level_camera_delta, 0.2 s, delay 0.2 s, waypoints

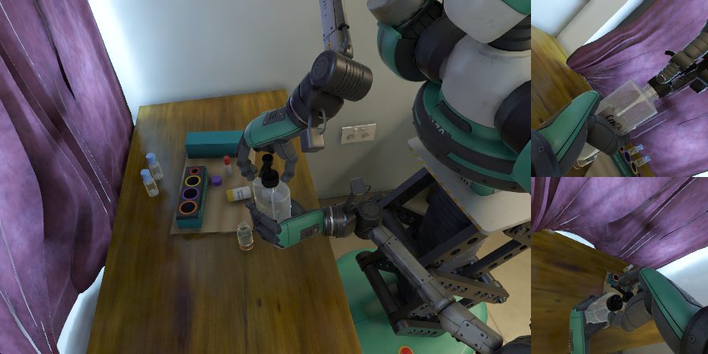R -22 449 445, -1 100 3, -96 -1 27, 44, tips 15 17 124, 24 76 125, 6 76 125, -10 40 66, -22 39 59. L -54 558 468, -80 -2 60, 60 1 80, 13, tips 15 -22 123, 20 -56 127, 4 -43 124, -12 -46 121, -27 -58 109. Base. Camera 1508, -4 72 70, 100 6 0

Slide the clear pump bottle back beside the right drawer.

R500500500503561500501t500500500i500500500m500500500r500500500l500500499 L500500500500501500487t503471492i500525489m500502499r500502500l501501500 B500500500
